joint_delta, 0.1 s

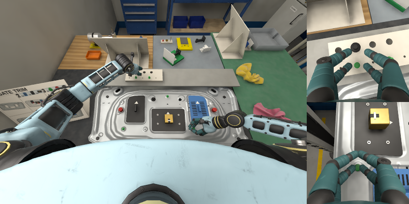R joints 13 91 -67 128 91 -29 20, 238 -232 28, 0 53 -85, 100 0 0, 0, tips 19 -5 130, 19 6 130, -19 10 131, -19 -12 131. L joints 48 27 -61 78 -146 62 -53, 626 125 72, 52 -10 -85, -19 -98 0, 25, tips 18 21 131, 19 -20 131, -19 -21 131, -19 21 131. Torso joints 916. Base. Head 0 64. Camera 115 -2 634, 43 0 -90, 0 -100 0

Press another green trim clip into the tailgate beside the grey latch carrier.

R499494499494496498501500t500506497i500490495m500486493r500514494 L498499498496496494501499t500500500i500500500m500500500r500500500 B500500500
